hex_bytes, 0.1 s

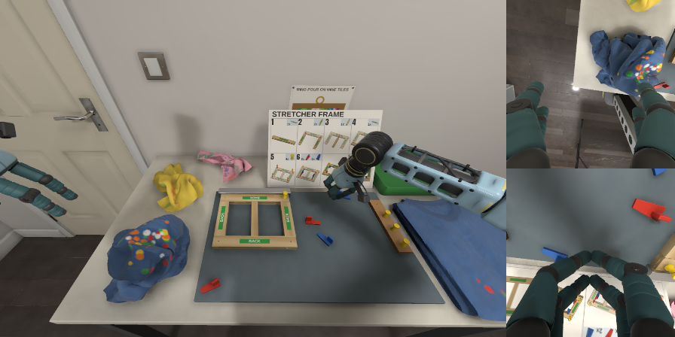R 275 473 414, -4 97 24, -99 0 -17, 0, tips 18 -6 131, 19 8 131, -19 5 132, -19 -8 131. L -417 274 206, 0 100 0, 99 0 14, 112, tips 19 66 131, 19 -66 131, -19 -66 131, -19 66 131. Base. Camera 1357, 0 66 75, 100 0 0

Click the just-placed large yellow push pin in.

7849108217E67FC7BAFFF8008417D38007A57AE8007AB7AE8008597AF8037FB803800800800000800800800800800800800800800800800800800800800
